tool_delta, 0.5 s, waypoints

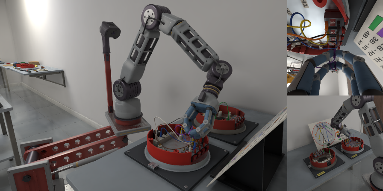R 161 298 581, -48 72 -51, 72 -1 -69, 0, tips 19 -8 146, 18 7 144, -18 8 146, -18 -8 146. Base. Camera 414, -1 27 96, 100 2 0

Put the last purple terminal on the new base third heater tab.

R513517506t500521488i500473484m500469480r500532480 B500500500
